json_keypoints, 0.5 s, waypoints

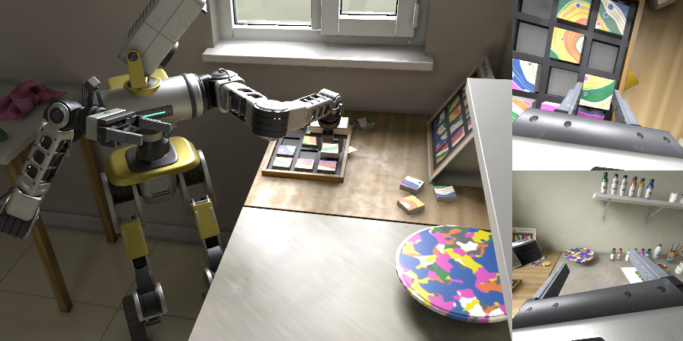R 432 -43 401, 65 76 -7, 74 -60 31, 110. L 131 527 49, -29 20 -93, 56 83 0, 53. Base. Camera 1419 -150 946, -79 26 -56, 35 94 -6
{"right": {"points": [354.3, -134.0, 409.8, 384.2, -4.0, 381.2, 479.9, -82.1, 421.7]}, "left": {"points": [165.9, 502.6, 161.1, 151.1, 557.0, 49.0, 110.4, 496.2, 48.8]}, "base": [0.0, 0.0, 0.000]}

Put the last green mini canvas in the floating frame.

{"right": {"points": [354.3, -133.9, 409.6, 384.3, -3.9, 381.0, 480.0, -82.0, 421.5]}, "left": {"points": [165.8, 502.3, 143.0, 150.2, 555.4, 30.9, 111.1, 497.2, 30.7]}, "base": [-0.2, 0.0, 0.000]}
